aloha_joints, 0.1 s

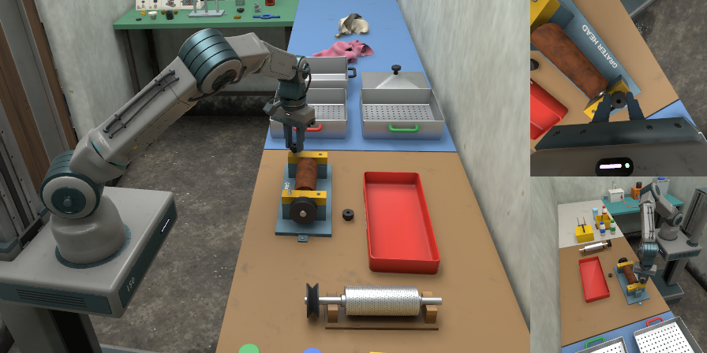R joints -19 50 48 85 -40 63 -166, 449 435 964, 1 1 -100, -88 48 0, 28. Torso joints 545. Camera 646 -730 1647, -20 81 -55, 98 20 -5
[-0.323, 0.873, 0.846, 1.489, -0.704, 1.092, -2.898, 0.25, 0.545]

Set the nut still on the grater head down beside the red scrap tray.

[-0.322, 0.865, 0.842, 1.485, -0.695, 1.098, -2.875, 0.00, 0.545]
